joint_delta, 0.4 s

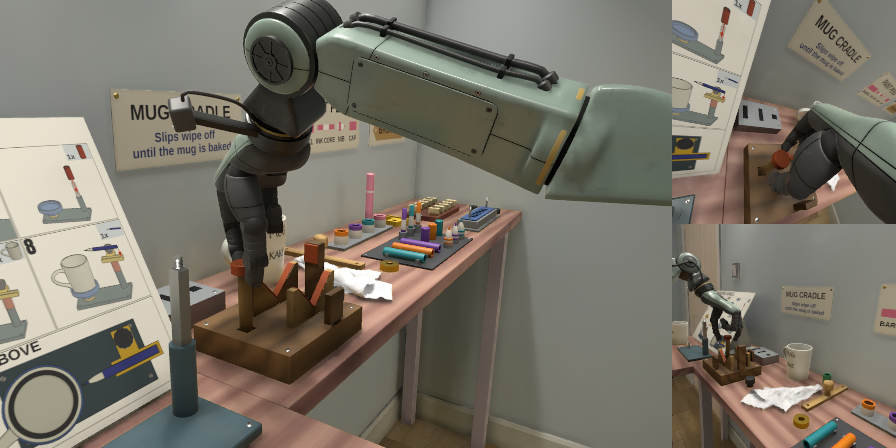R joints 30 14 93 -25 -80 41, 539 -350 115, -2 0 -100, 29 -96 -1, 24, tips 19 26 148, 20 86 150, 8 52 89, -14 48 79. Torso joints 749. Base. Camera 513 215 299, -13 -96 -23, -99 13 3

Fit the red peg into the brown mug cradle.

R486491550496460496499t500500500i499500500m500500500r500500500 B500500500
